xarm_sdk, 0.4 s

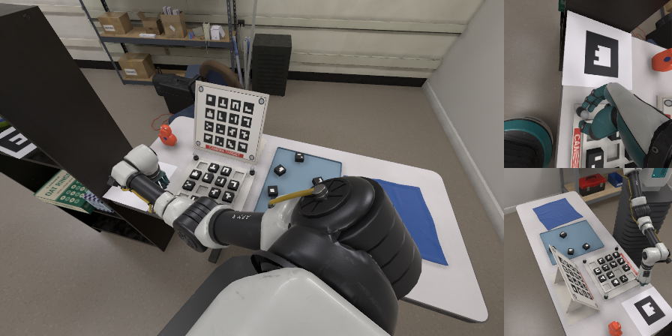R 559 -138 52, -47 7 -88, 87 -14 -47, 25, tips 15 27 124, 24 67 125, 6 67 125, -10 40 66, -21 39 60. Base. Head -50 51. Camera 45 -61 732, 40 -48 -78, -77 -64 1
arm.set_servo_cartesian([559.0, -138.0, 52.4, -151.9, 0.0, 81.1])
arm.set_gripper_position(222)
arm.move_thumb(14.8, 27.0, 123.8)
arm.move_index(24.2, 67.1, 125.4)
arm.move_middle(6.3, 67.0, 125.1)
arm.move_ring(-9.7, 39.9, 66.3)
arm.move_little(-20.9, 39.2, 59.7)
base.move(0.0, 0.0, 0.0)
head.move(-50.1, 51.1)

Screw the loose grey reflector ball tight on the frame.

arm.set_servo_cartesian([558.9, -137.4, 52.4, -152.0, -0.2, 132.9])
arm.set_gripper_position(223)
arm.move_thumb(14.8, 27.1, 123.8)
arm.move_index(24.2, 66.9, 125.4)
arm.move_middle(6.3, 66.9, 125.1)
arm.move_little(-21.1, 39.2, 59.3)
